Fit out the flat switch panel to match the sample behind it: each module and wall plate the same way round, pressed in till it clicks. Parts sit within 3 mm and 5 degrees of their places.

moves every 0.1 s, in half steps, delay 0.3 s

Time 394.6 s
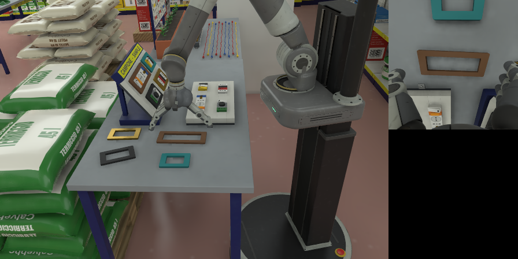C533 R474680530499600500401499514152t500384659i530614663m500614662r470615663e532530525

R499540499
R501528499
R500520500t500503503i500496503m500495503r500497501
R500514500i500495504m500495504r500496502
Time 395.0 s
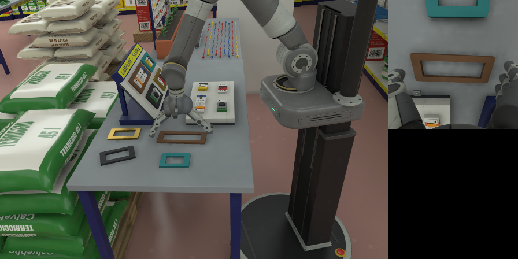C533 R473688530500600500401499514152t500384659i530614663m500614662r470615663e526534525

R500508500t500504504i500495503m500495504r500496502
Rt500505504i500497502m500495504r500496503
Rt500505504i500493505m500493505r500494504
Rt500501501m500496503r500495504
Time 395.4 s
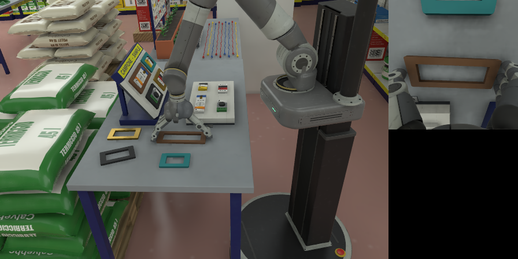C533 R474693530499600500401499514152t500386661i530610665m500610665r470612664e522537525

R501502501t500502501i500499500m500497501r500499500
Rt500507504i500498500m500495502r500498500
Rt500513508i500495502m500493504r500496502
Rt500516510i500492504m500491505r500493504
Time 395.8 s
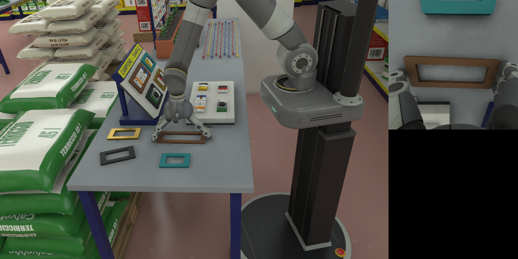C533 R473693530499600500401499514152t500387663i530608668m500608667r470608667e522537525

Rt500516509m500490505
R500500500m500490505
R500488500
R500470500
R500442500500508500500
R503422506500522500500
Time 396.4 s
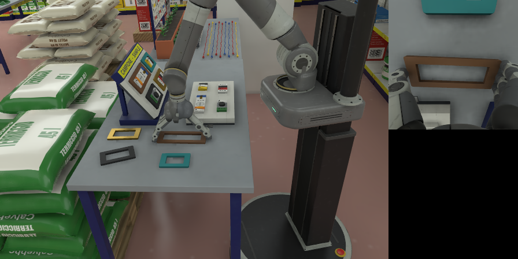C533 R474693530499600500401499514152t500389664i530607667m500607667r470608666e522537525

R512414532500544500500
R524420559500564500500
R530446581500572500500
R535476592499576499500
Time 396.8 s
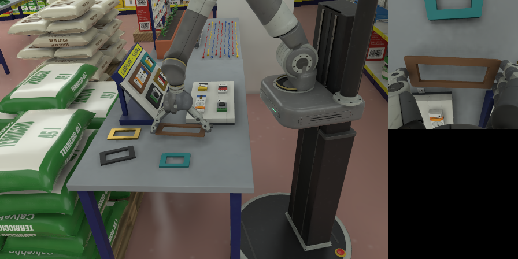C533 R474681530499600500402499522152t500389664i530607667m500608667r470608666e531531525

R537494598500576497500
R539500597501574499500
R539500597501576499500
R539502600501574499500
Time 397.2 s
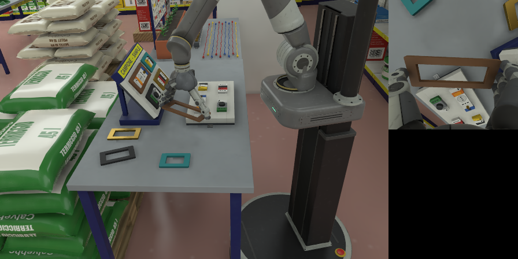C533 R480668547499600500428499569152t500389664i530607667m500608667r470608666e543524527

R538514603500570500500
R537528595500562500500
R525542561501540499500
R509548522503514500500
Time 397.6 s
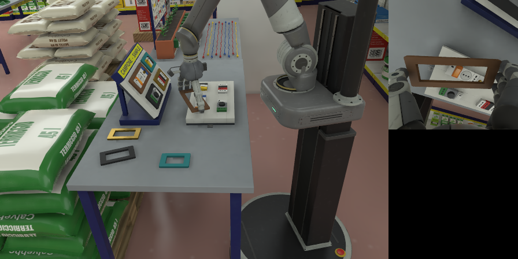C533 R489669569500600501479499598152t500389664i530607667m500608667r470608666e542525532

R501530504503502500500
R500508500
hold
hold
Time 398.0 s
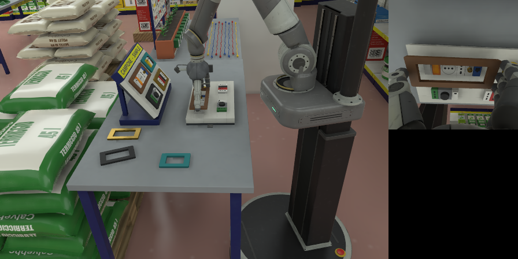C533 R495676583501600500511500599152t500389664i530607667m500608667r470608666e534530538

hold
hold
R503504495504500513500
R506506492506500522500
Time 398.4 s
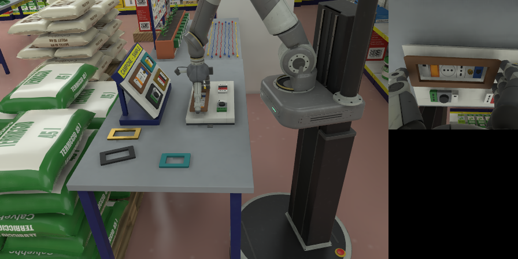C533 R495678583500600501511499599152t500389664i530607667m500608667r470608666e533530538

R507506496506500516500
R503508500
R496506504
R494504505499500499500
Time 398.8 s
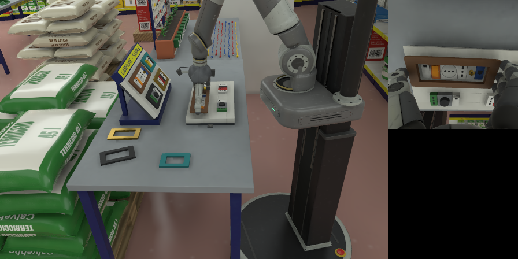C533 R495679582492600503511498599152t500389664i530607667m500608667r470608666e537528539

R496504504495500494500
R496508501493500490500
R497510500496500487500t500514508i500492505m500489506
R497506500498500489500
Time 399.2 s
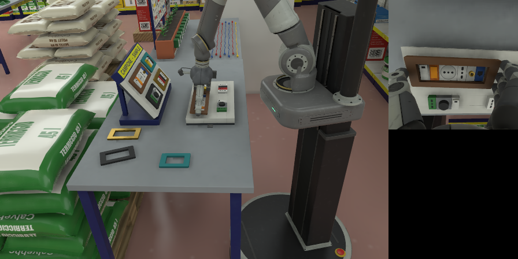C533 R495681583490599504511497599152t500389664i530607667m500607667r470608666e537528541

R499504499499500493500
hold
hold
hold
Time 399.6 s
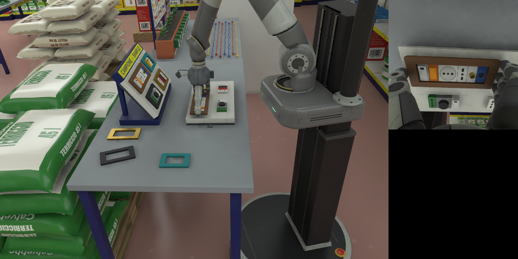C533 R494682583499600501510499599152t500389664i530607667m500607667r470608666e531531540

R500506500
R500514500t500510506i500494503m500492504r500495503
Rt500503502i500498501m500497501r500498501
Rt500499499i500501499m500501499r500501499
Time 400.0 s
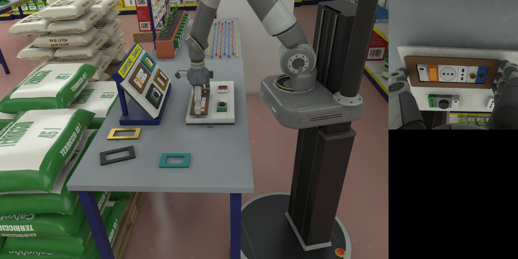C533 R494683583500600501510499599152t500389664i530607668m500607668r470608667e530532539

Rt500498498i500502498m500502498r500502498
Ri500502498r500502498
Rt500499499i500501499m500501499
hold
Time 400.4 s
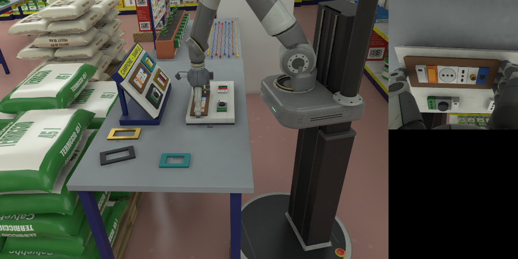C533 R494684583500600501510499599152t500388663i530609666m500609666r470609666e529533540

Rr500499501
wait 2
R500486500
R500470497500498500500t500504504i500495504m500495504r500497503
R497452484500490500500t500512509i500488509m500488509r500489508
R491444463499478499500t500513510i500487509m500487509r500489509
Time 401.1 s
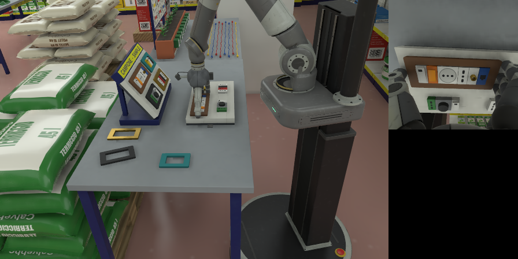C533 R494684583500600501510499599152t500386661i530610665m500610665r470610665e529533540

R482458432499456499500t500515509i500487508m500487508r500488508
R477480408500434500500t500514508i500487506m500487506r500488507
R473492401501426499500t500513506i500488504m500488504r500486505
R474498405501426499500i500490503m500490503r500488503
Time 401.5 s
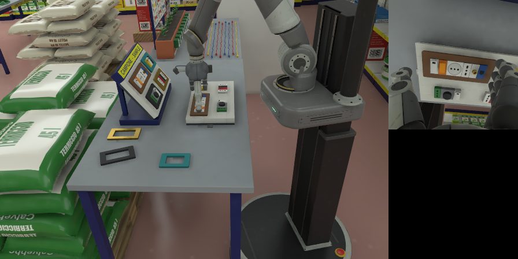C533 R493673577499600501497499600152t500396669i530599673m500599673r470601672e537528536

R476500411500426500500t500507502i500493501m500493501
R475500412497426500500i500494500m500494500r500495500
R466500415497426500500t500504500m500495500r500496500
R455500420500426500500t500503500
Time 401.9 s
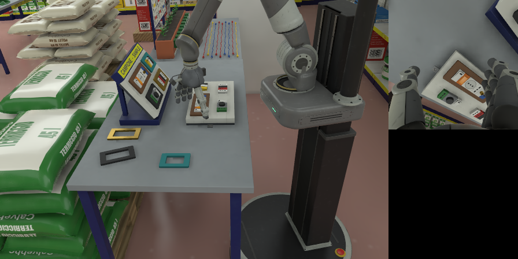C533 R487672555499600502443498582152t500409676i530586678m500586678r470585678e542525529

R431500435500428500500t500504500i500499500
R406500452499432501500t500504500
R389500484497452500500t500501500i500498500m500499500r500499500
R382500509500476500500t500504502i500496501m500497501r500497501
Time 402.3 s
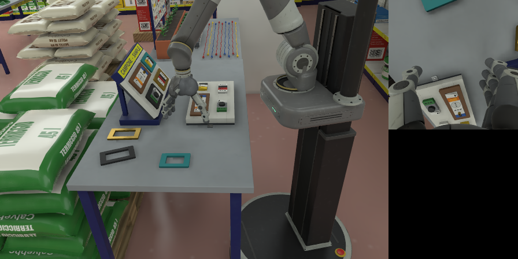C533 R478672537499600501407499537143t500414676i530581678m500580678r470581678e541525526

R381500523t500501500i500499500m500499500r500499500
R381500526499500501500t500501499i500501500m500501500r500501500
R381500526
R381502526
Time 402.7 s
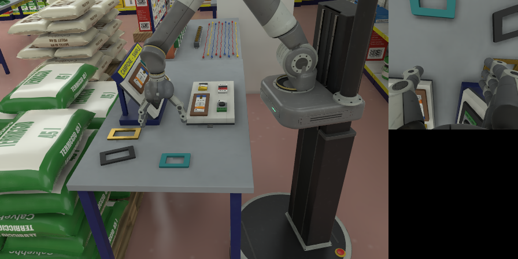C533 R453672535500600501400500506138t500417677i530578678m500579678r470579679e527533526

R383504525i500501500
R392510524
R423520519
R458528511
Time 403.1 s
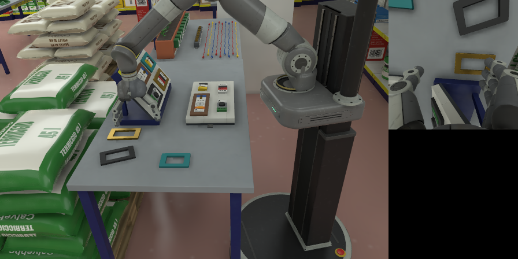C533 R427672540500600500400500506139t500418676i530580678m500580678r470580679e511547529

R483520505
hold
hold
hold
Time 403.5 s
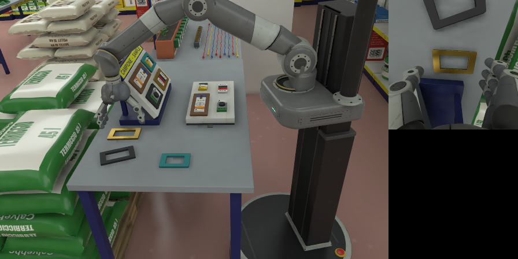C533 R412677543500600500400500507139t500418676i530580678m500580678r470580679e500562531

hold
R499522499
R497542497
R497548497
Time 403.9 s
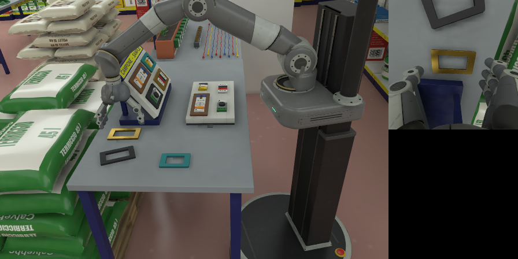C533 R412677543499600500400499507139t500418676i530580678m500580678r470580679e500562531

R499538499
R501530499
R500520500t500505500i500496500m500497500r500497500
R500514500i500495500m500496500r500496500
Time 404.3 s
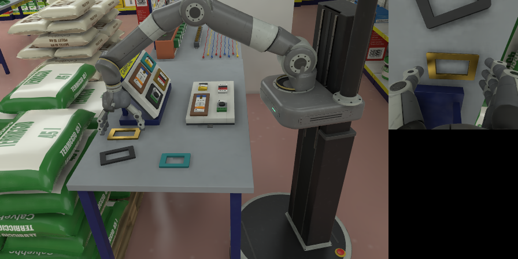C533 R411685543499600500400499507139t500418676i530580678m500580678r470580679e497566531

R500508500t500505500m500496500
Rt500499501i500496500m500496500r500497500
Rt500498501i500495500m500496500r500496500
Rm500496500
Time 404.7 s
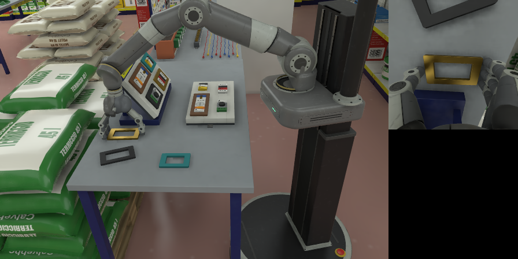C533 R411689543499600500400499507133t500420676i530576678m500577678r470577679e496569531

Ri500499500m500496500r500496500
Ri500501500m500495500r500496500
Rm500500499r500496500
Rt500501500m500501500r500495500
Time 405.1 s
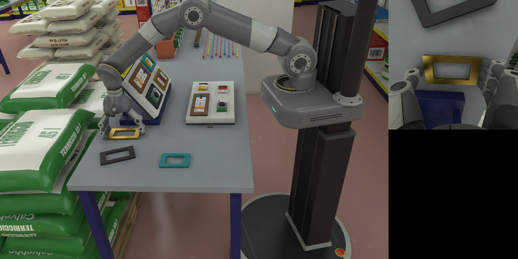C533 R411689543499600500400499507132t500418676i530573678m500574678r470575678e496569531

Rr500499500
Rt500509501i500496501m500495501r500497501
Rt500515502i500493501m500491501r500494501
Rt500520502i500490501m500489501r500490501
hold
Rt500520502i500490501m500488501r500489501
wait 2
R501488501
R503470500
R506446497500496500500
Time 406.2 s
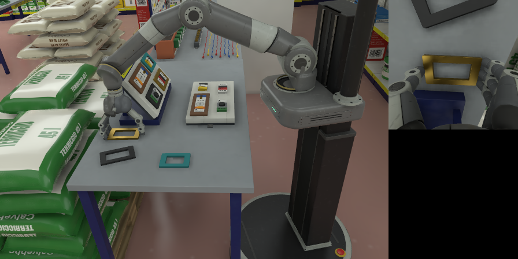C533 R411690543499600500400499507128t500421676i530572678m500572678r470572678e496569532

R515430489500492500500
R546438467500484500500
R578458446500478500500
R594476434501474499500
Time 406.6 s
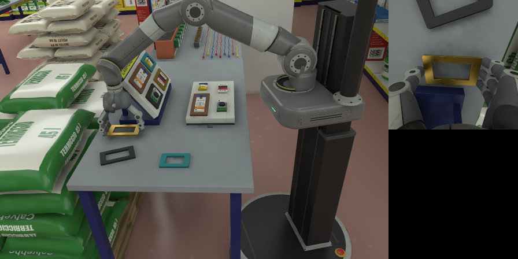C533 R412683543499600500400499505127t500421676i530572678m500571678r470572678e498565531

R598490436500470497500
R603500447500468497500
R608500468500468497500
R609498504499468499500
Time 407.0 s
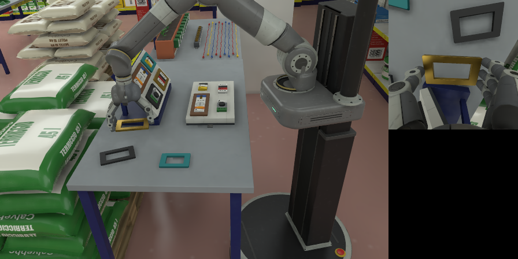C533 R424673534498600500400498493127t500421676i530572678m500571678r470572678e510548527

R603500542499468499500
R590500573500466497500
R577500589500464497500
R571500594500464497500
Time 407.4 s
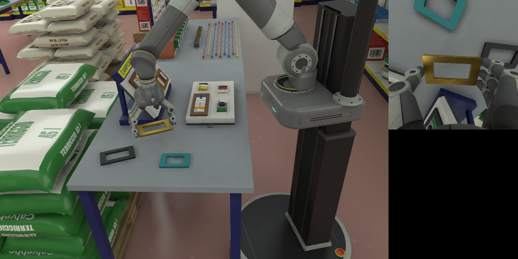C533 R450673526498600500406498465127t500421676i530572678m500571678r470572678e524536527

R571500597500466497500
R568500597500466497500
R568500597500464497500
R570500596500464500500
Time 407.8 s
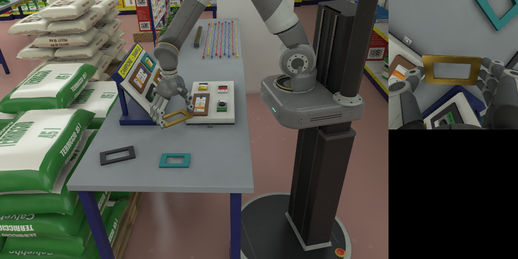C533 R469673544498600499420498440127t500421676i530572678m500571678r470572678e535529537

R570500596500466500500
R571500594501466499500
R569500594501466499500
R569500594501468499500
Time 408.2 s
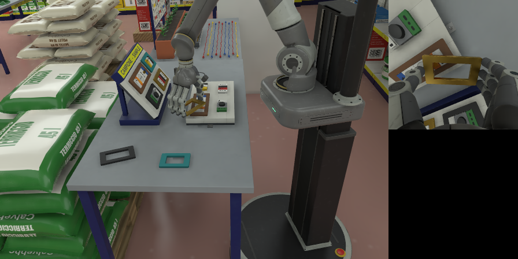C533 R485673566499600499439498421127t500421676i530572678m500571678r470572678e544526547

R570500596501470499500
R570500596501470499500
R569500594501472499500
R569502591501474499500
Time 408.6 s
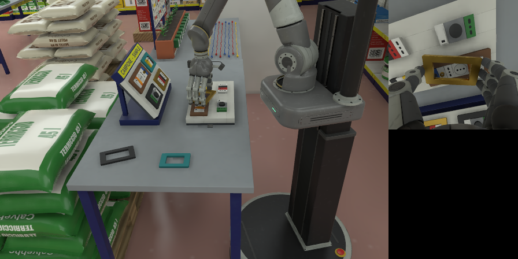C533 R498673584499600498459498409127t500421676i530572678m500571678r470572678e552525555

R563506586501478499500
R546514563501488499500
R526520538500496500500
R512516516
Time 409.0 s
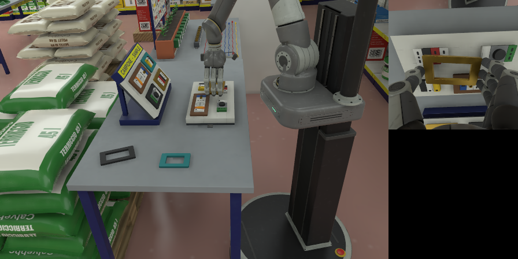C533 R516673608500600499484499401127t500421676i530572678m500571678r470572678e559527564

hold
hold
R499498499501500499500
hold
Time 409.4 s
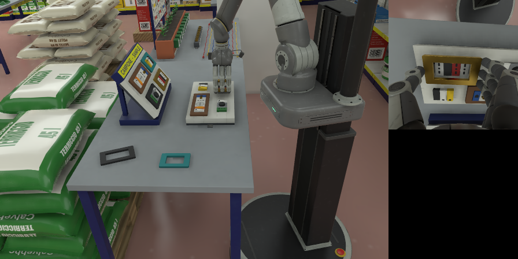C533 R523677618500600498490498401127t500421676i530572678m500571678r470572678e561530571

hold
R503496492511500509500
R506496486519502515500
R508500488512502511500
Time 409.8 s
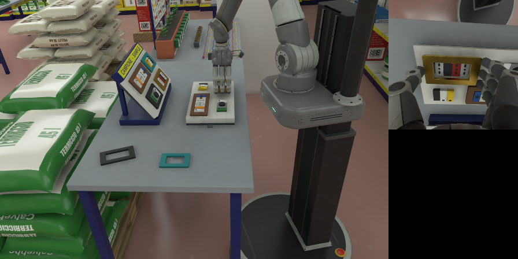C533 R523677618500600499490499401127t500421676i530572678m500571678r470572678e560529571

R503506497
R497508505
R494504505
R494504503495500494500
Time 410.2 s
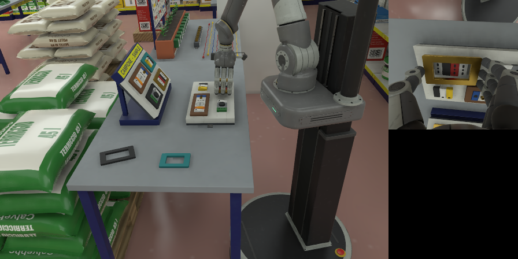C533 R524676616493599508489507401127t500421676i530572678m500571678r470572678e563527567

R497508503491500490500
R497510503492500488500
R499506501495500488500
R499504499
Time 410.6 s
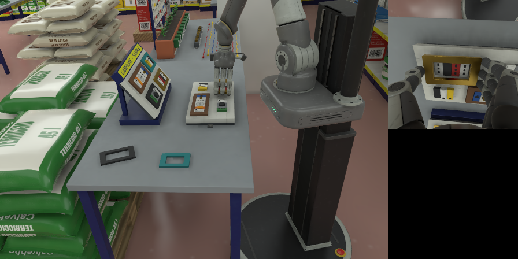C533 R523678617495600506489505401127t500421676i530572678m500571678r470572678e562528569

R499502499500500497500
hold
hold
R501506499
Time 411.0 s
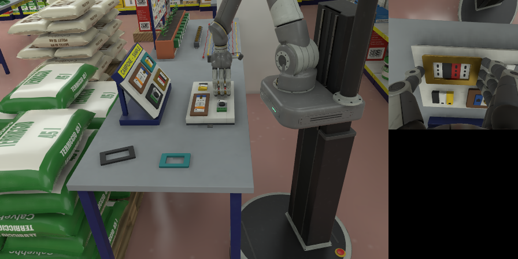C533 R523679618502600501489502401128t500420675i530571678m500571678r470571678e558530571

R501514499t500516503i500494501m500493501r500492501
Rt500505501i500498500m500497500r500497500
Rt500499500i500501500m500501500r500501500
R499506499t500498500i500502500m500502500r500502500
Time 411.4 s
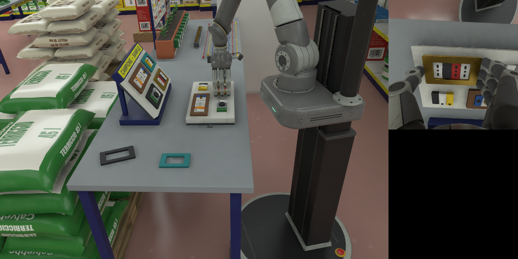C533 R523680618503600502489502401127t500420675i530571678m500571678r470571678e557530571

Rt500497500i500504500m500504500r500504501
Rr500504501
Rt500498500i500503500r500504501
Rt500501500r500504500
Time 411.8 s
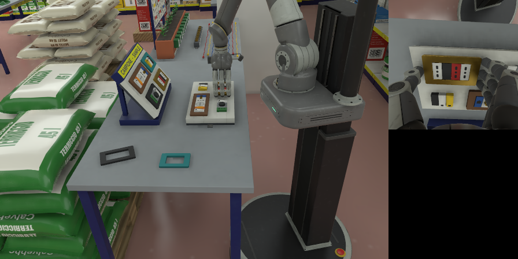C533 R523681618502600500489501401131t500418675i530572678m500572678r470572677e557531572

Rt500501500r500504500
Rr500504500
hold
Rr500503500
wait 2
R500490497
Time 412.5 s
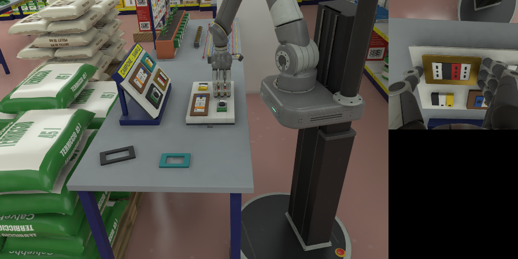C533 R523681618502600500489500401135t500417675i530576678m500575678r470577678e558531573

R501476499t500508501i500496500m500495500r500497500
R501468504500498503500t500515501i500488500m500487500r500488500
R501472507497498505500i500488500m500487501r500488500
R501484507t500510500i500488500m500494500r500488500
Rt500506500i500495500m500495500r500495500
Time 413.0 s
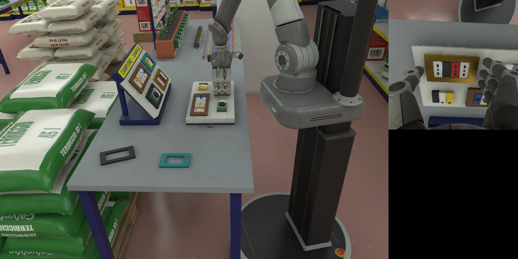C533 R523677617502600501489501401130t500420675i530574678m500573678r470576678e558530570

Rt500505500i500496500r500495500
Ri500499500m500499500r500499500
Rt500500501i500496500m500497500r500495500
Rt500502500i500499500m500499500r500498500
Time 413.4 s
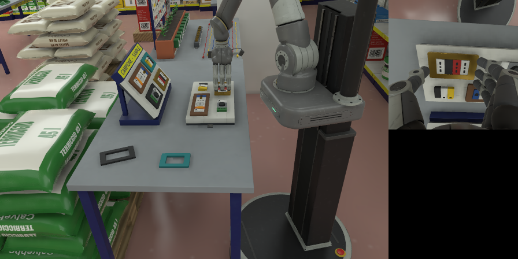C533 R523674618500600499490499401107t500432676i530562678m500562678r470564678e561528569

Rt500503500i500498500m500497500r500498500
Ri500501500m500500501
Rt500504500i500499500m500498500r500498500
Rt500502500i500501500m500501500r500499500
Rr500500501
Rr500501500
hold
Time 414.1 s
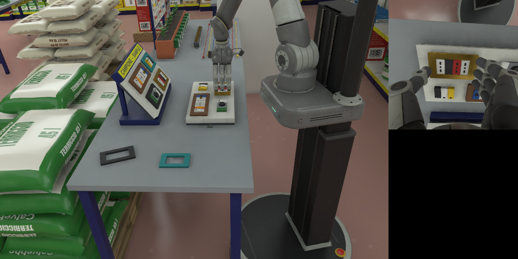C533 R523674618500600499490499401100t500436676i530560678m500560678r470560678e561528569

hold
R500510500
R500522500
R500522500
R500516500
R500508500
